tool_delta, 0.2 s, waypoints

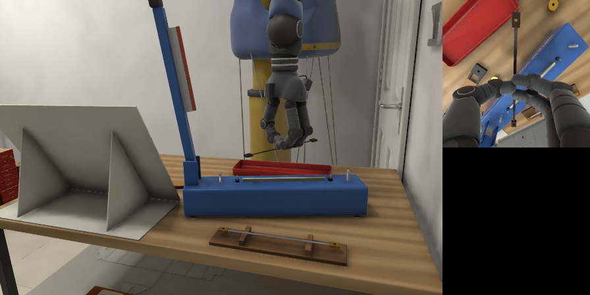R 139 222 781, -1 100 -1, 52 -1 -85, 0, tips 0 -11 158, 15 2 159, -15 2 159. Base. Camera 356, -1 27 96, 100 4 0

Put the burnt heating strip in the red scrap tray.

R515484498500500469500t500502499i500499500m500499500
